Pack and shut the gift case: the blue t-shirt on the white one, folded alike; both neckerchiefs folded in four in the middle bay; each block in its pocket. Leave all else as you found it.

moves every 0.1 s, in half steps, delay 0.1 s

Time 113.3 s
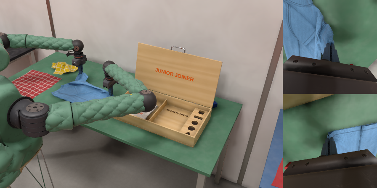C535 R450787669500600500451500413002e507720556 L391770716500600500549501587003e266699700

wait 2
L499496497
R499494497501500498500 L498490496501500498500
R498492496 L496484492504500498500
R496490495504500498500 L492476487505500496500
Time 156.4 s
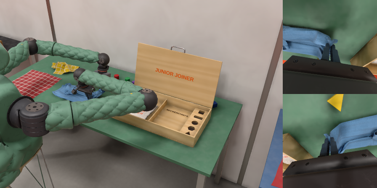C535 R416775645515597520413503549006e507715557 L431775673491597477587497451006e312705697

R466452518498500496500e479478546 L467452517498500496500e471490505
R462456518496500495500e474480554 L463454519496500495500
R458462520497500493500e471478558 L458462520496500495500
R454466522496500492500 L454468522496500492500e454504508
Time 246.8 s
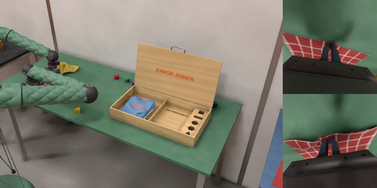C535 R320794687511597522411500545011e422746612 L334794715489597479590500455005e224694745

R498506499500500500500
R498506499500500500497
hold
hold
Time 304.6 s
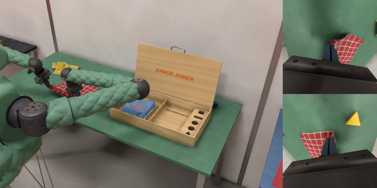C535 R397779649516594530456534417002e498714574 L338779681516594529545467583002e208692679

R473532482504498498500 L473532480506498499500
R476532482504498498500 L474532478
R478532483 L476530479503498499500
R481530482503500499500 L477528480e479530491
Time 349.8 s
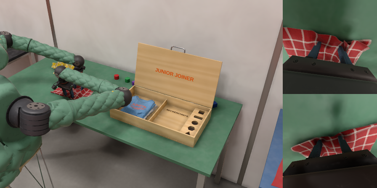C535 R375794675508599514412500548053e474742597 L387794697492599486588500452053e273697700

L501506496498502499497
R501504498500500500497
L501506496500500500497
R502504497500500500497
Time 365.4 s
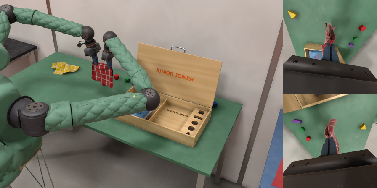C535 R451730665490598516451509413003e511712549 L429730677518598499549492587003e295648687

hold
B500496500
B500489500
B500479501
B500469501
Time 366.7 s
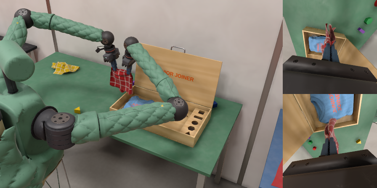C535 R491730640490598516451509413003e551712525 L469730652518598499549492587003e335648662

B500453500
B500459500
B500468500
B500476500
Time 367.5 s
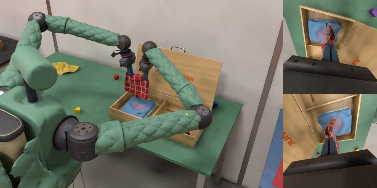C535 R508730630490598516451509413003e569712514 L487730642518598499549492587003e352649651

hold
hold
hold
hold
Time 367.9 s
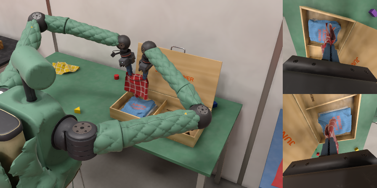C535 R509730629490598516451509413003e569712514 L487730641518598499549492587003e353648651

hold
R496496499
hold
hold
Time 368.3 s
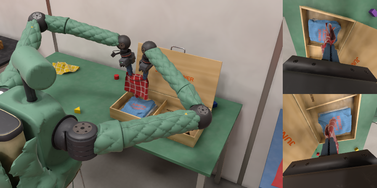C535 R509730630490598516451509413003e569712514 L487730642518598499549492587003e353648651

R510498492 L510498492
R523496484 L524498485
R540496476 L540498479501500498500
R549498473 L549498473e562508493
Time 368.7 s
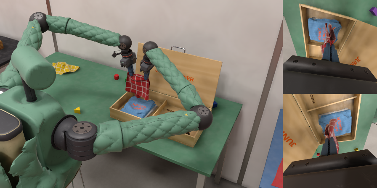C535 R512730627490598516451509413003e571712509 L491730640518598499549492587003e358649650

R557498468 L557498468e573506488
R560498468501500498500 L561496466501500498500e577510486
R563498467 L563498467e577514486
R561498469501500498500 L563498470504500498500
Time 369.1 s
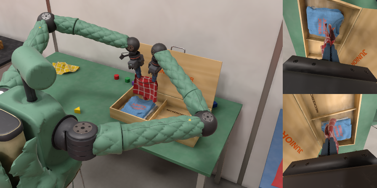C535 R526730621490598516451510413003e574713498 L504730633519598500549491587003e372648647

R562498471504500498500 L562498471
R562498471 L563500470502500497500e577520481
R566498472502500497500 L565500471502500497500e578518477
R565500474502500497500 L565500474505500496500e579518475
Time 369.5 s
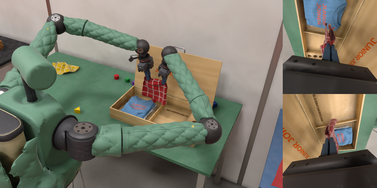C535 R542731614492598518451512413003e576713487 L520731626520598502549488587003e386648642

R568502478505500496500 L566502476505500496500e579524475
R565504481507500497500 L565504481505500496500e575524473
R565512485508500496500 L564512487508500496500e576528471
R564518490509502494500 L564518490509500494500e575528470
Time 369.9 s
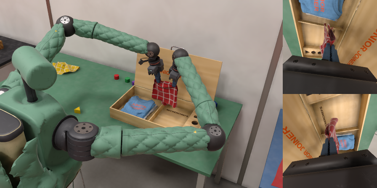C535 R555732610493597522452516414003e577714478 L534732623522597505549484586003e400650636

R556524499509502494500 L557524497510500492500
R545524504509500494500 L545524504510500492500
R529522507509500494500 L529522507509500494500
R516514508506500494500 L516514508507500497500
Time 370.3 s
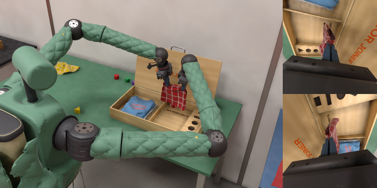C535 R568739611498596529452524416003e577717473 L546739623526596513548476584003e409653632

R505504503 L504504505504500498500
hold
R498496499
hold
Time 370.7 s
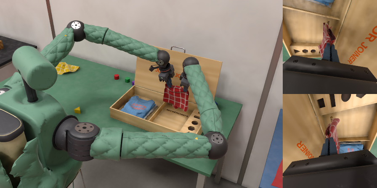C535 R569740611499595530453526416003e577717472 L547740624527595514548474584003e410654632

L498498499
hold
L498498499
R496496499 L498498499
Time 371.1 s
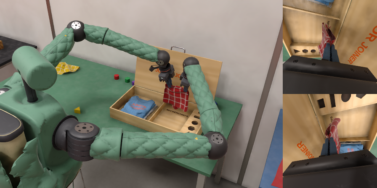C535 R569740611499595530452526416003e577717472 L547740624527595514548474584003e410654632

hold
hold
R497496501502500501500
hold
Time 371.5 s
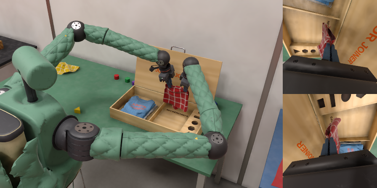C535 R569740611499595530452526416003e577717472 L547740624527595514548474584003e410654632

R497496498
R497496498
hold
hold
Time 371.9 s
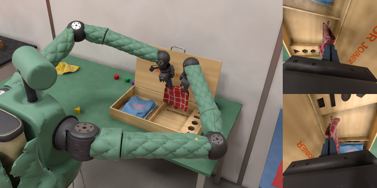C535 R569740611498595530452526416003e577717472 L548740624527595514548474584003e410654632

hold
hold
hold
hold
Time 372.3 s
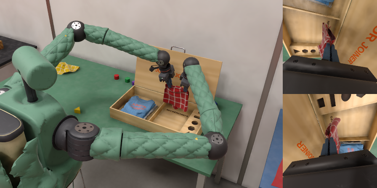C535 R569740611498595530452526416003e577717472 L548740624527595514548474584003e410654632

hold
hold
hold
hold
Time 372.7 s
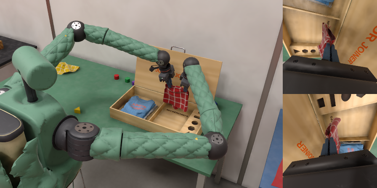C535 R569740611498595530452526416003e577717472 L548740624527595514548474584003e410654632

R501500506502500497500 L501500506503500499500
R508504513505500496500 L508504513504500498500
R513510520508500496500e499506516 L513510520508500496500
R517512525511500495500 L517514525509500494500e528520490
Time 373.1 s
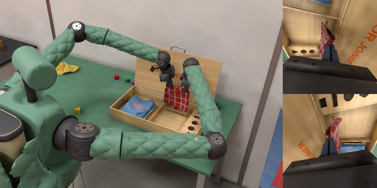C535 R571742614500594533453529417003e577718473 L550742626529594517547471583003e411655631

R517516528512500493500 L518516527512500493500
R518520527513500492500 L518518527513500492500
R514524522513500492500 L514526522514500490500
R510528514514500493500 L512530515514500490500
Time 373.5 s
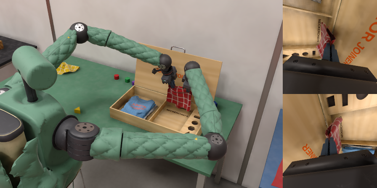C535 R575747620505591541455539420003e577720473 L554747632534591525545461580003e414656630

R502534504514500493500 L502534504514500493500
R497536493513500492500 L494536494513500494500e527514484
R492534487510500492500 L490534486512500493500e524512485
R488530482509500494500 L488530482509500494500e522514488
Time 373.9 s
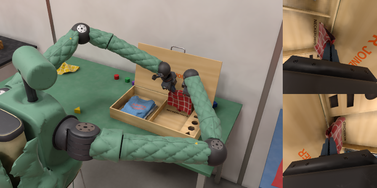C535 R576755619510586550457548424003e577724467 L554755632538586534543451576003e417655627

R482524476507500497500 L483524475505500496500e518512491
R479516470 L479516470504500498500
R475512465503500499500 L475512465
R477508463 L474510463
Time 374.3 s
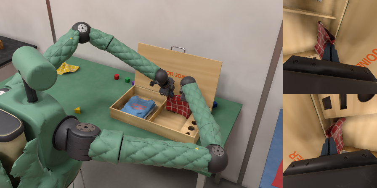C535 R572760613511584553458552426003e576725459 L551760625540584536542448574003e418653625

R477508463501500498500 L477508463501500498500e513504492
R478510464 L478510464
R477514466 L478514464
R479516467 L477516466
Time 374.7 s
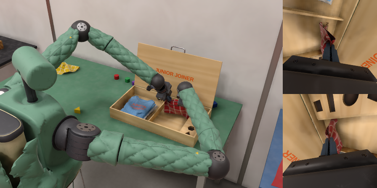C535 R567763604512584553458553426003e576725451 L546764617541584537542447574003e418651624

R479518467 L478518468
R478520468499498502500 L478522468499500502500e519516493
R479524470496500502500 L479526470498500503500e522518493
R479528470496500502500 L480526468496500502500
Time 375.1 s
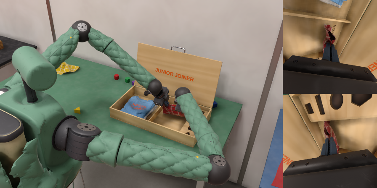C535 R564768599511585552458551425003e575725445 L542768611540584536543448574003e419651623

R481528471496500502500 L481528471494500501500
R483528472495500504500 L483528472493500503500
R482528473493500503500 L483528472495500504500
R482530473493500503500 L482528473495500504500
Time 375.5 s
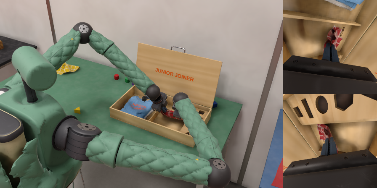C535 R561775592509587549457548424003e574725441 L539775605538587533543452576003e421654623

R483530472493500503500 L480530472493500503500e516530501
R483528472492500504500 L482530473492500504500e516530501
R482530473492500504500 L482530473492500504500e517534504
R482532473491500506500 L482532473491500506500e514538507
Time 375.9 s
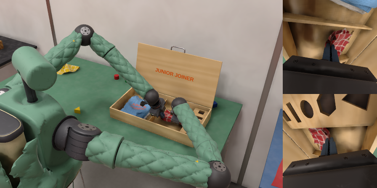C535 R557782587506589544455542421003e573725438 L536782599535589528545458579003e422657624

R484530477489500505500 L482530476489500505500e514540507
R486526481491500503500 L487526480491500503500
R490518486492500504500 L490518486493500503500
R492510490495500504500 L492512490495500504508
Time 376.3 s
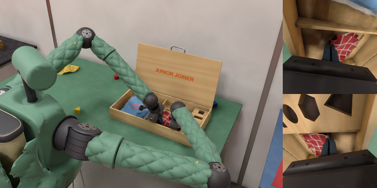C535 R555789582503592538453535419003e573726437 L533789595532592522546465581003e423662626

R493504496 L493506496
R497500498
R498498499500500500508
hold
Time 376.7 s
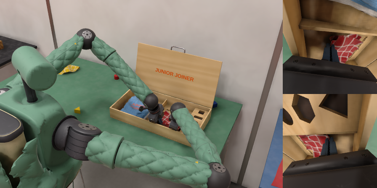C535 R554789582502593538453534418003e573726437 L533789594531593521547466582003e423663626

hold
R497496501
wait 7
R498498499
R499498497
hold
R498496499
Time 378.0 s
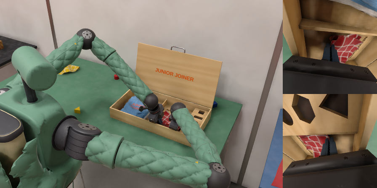C535 R555789582502593538453534418003e573726437 L533789594531593521546466582003e423663626

hold
R497496501498500499521 L497498501500500500521
R497492501497500501500 L497494501497500501500
R498490499493500503500 L498490499494500501500
R497490498
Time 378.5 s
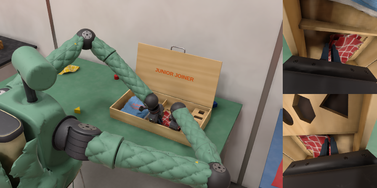C535 R555789582501594535453532418024e573726438 L533789594530594519547469583024e422664627

hold
L497496498500500500500
R498496499
hold
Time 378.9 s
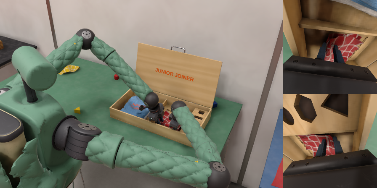C535 R555788582501594535453531417024e573726438 L533789594530594518547469583024e422664627

L497498501
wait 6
L497496498
hold
hold
L497496501
L496494499
